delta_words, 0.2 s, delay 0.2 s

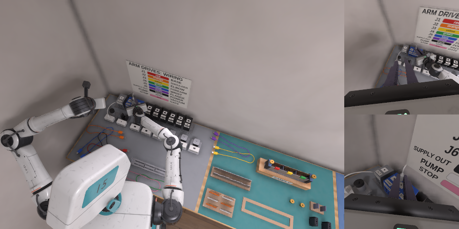R -242 1135 786, -29 47 84, 94 0 33, 11. L -350 824 557, -7 78 62, 99 0 12, 21. Base. Camera 1274, 2 86 51, 100 -3 0

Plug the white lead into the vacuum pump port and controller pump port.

R right 3 down 4 close 11 L right 0 B500500500
